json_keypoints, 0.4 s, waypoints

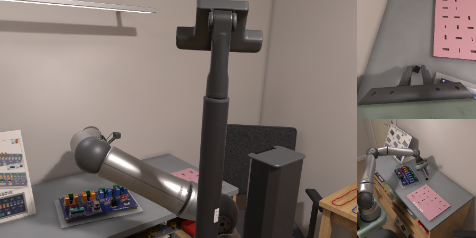R 608 6 53, 10 -56 -82, -98 -18 1, 25. Base. Camera -531 622 625, 75 -61 -25, -62 -78 4
{"arm": {"points": [596.7, 73.3, 152.3, 630.8, 10.5, 53.2, 586.1, 2.3, 53.5]}, "base": [0.0, 0.0, 0.000]}

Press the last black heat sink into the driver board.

{"arm": {"points": [636.1, 89.1, 132.9, 634.4, 2.0, 47.2, 590.6, 14.5, 47.5]}, "base": [0.0, 0.1, 0.000]}
